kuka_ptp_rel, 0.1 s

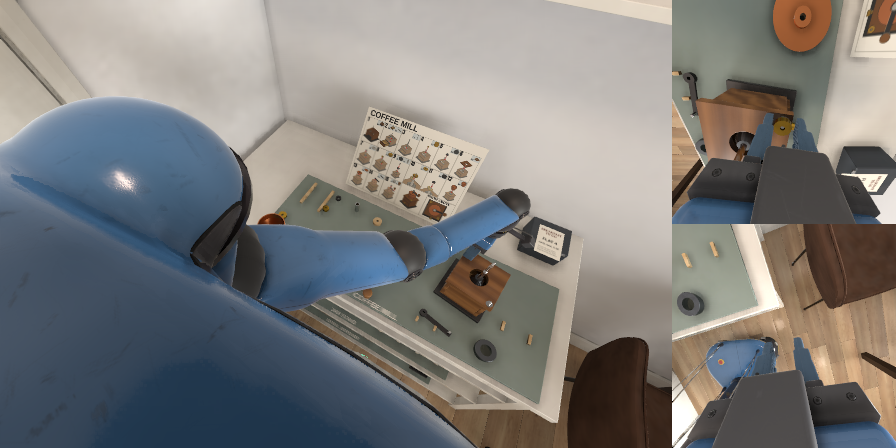R joints 40 -5 124 11 -108 -41, 366 -404 173, 26 2 -97, 9 -100 0, 28. L joints -20 44 46 0 -90 111, 640 14 135, 0 -1 -100, 100 2 0, 31. Torso joints 730. Base. Camera 82 47 882, 40 37 -84, 67 -74 0

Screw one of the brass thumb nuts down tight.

L: PTP_REL {A1 -0.06, A2 -0.06, A3 0.11, A4 -0.05, A5 0.00, A6 11.09}
